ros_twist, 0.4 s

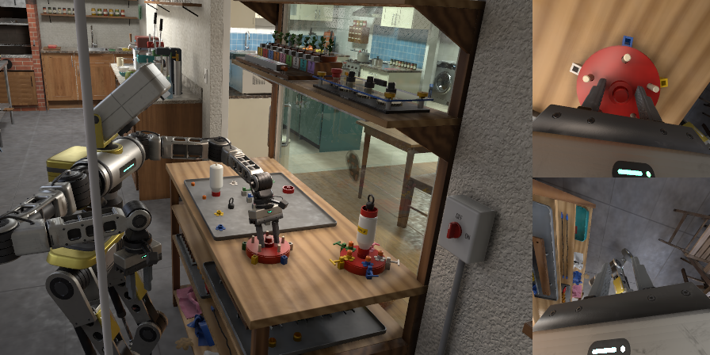R 297 -362 101, 0 0 -100, -50 -87 0, 37. L 572 74 47, 21 -22 -95, -70 -71 1, 52. Base. Camera 736 -1314 796, -12 93 -35, 99 15 5

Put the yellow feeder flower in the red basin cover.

right_twist: {linear: {x: 0.000, y: 0.000, z: 0.000}, angular: {x: 0.00, y: 0.00, z: 0.00}}
right_gripper: {position: 0.037}
left_twist: {linear: {x: -0.023, y: 0.024, z: 0.065}, angular: {x: 0.01, y: 0.02, z: 0.02}}
left_gripper: {position: 0.052}
cmd_vel: {linear: {x: 0.000, y: 0.000}, angular: {z: 0.000}}
